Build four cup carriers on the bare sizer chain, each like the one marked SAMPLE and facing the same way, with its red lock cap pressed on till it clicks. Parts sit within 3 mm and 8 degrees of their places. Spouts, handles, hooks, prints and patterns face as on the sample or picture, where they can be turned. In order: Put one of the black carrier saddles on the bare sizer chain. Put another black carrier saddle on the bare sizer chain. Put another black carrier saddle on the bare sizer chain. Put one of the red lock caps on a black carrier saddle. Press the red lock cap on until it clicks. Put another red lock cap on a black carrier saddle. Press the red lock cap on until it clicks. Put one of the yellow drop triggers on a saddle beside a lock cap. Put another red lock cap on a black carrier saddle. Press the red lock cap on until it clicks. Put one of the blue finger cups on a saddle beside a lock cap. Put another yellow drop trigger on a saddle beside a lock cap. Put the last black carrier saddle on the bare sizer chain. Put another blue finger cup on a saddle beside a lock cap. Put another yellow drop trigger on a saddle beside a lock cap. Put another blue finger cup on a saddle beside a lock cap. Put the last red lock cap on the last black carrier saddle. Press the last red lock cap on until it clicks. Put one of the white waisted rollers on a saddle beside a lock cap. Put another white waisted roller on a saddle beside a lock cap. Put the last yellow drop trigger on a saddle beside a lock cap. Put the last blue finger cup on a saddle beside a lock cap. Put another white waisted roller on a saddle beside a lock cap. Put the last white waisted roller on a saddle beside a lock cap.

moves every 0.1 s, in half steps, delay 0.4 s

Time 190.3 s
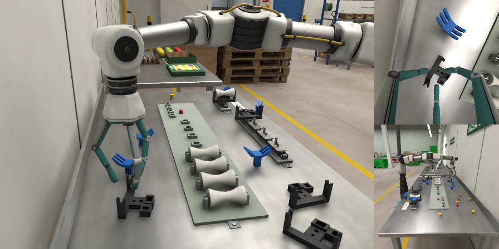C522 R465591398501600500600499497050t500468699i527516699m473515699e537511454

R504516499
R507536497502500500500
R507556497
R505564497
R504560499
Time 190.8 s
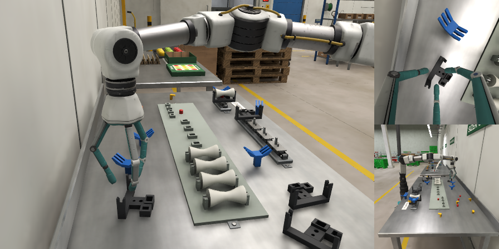C522 R465592398500600500600500497050t500468699i527516699m473515699e537512453

R504546501
R504528501
R504512499
hold
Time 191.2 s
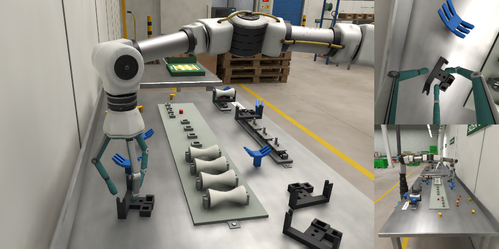C522 R465601398500600501600500497050t500468699i527516699m473515699e536515452

hold
hold
hold
Rt500505500i495497500m504498500
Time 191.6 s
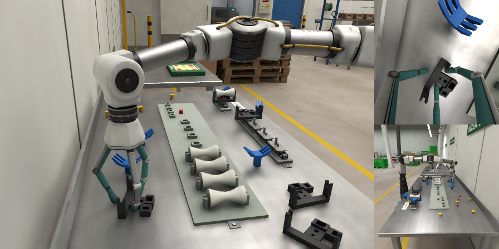C522 R465606398500600500600500497050t500468699i527516699m473515699e536518452

Rt500510500i491494500m509495500
Rt500511500i490494500m509495500
Rt500510500i491495500m509495500
Rt500500499i496499498m503499499
Rt500502498i491496496m508496497
R504498501t500505497i488494495m511495495
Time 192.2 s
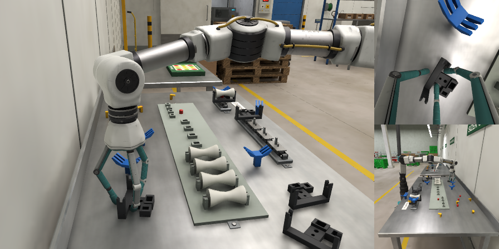C522 R465606398500600500600500497040t500474699i523513699m477513699e536518452

Ri489495497m511496497
R506484503
R509464506500498502500
R523444520500494502500t500504499
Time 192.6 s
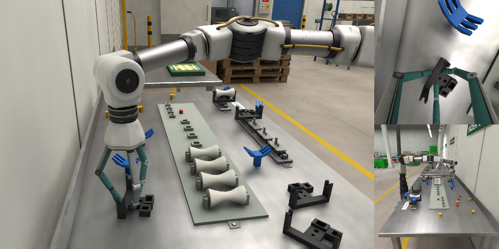C522 R465606398500600500600500497032t500478698i520511699m479511699e536518452

R545432544500486502500
R568428573500478500500i489496497
R587428592500468498500e535462634
R595430604500462498500m511496497e548470644
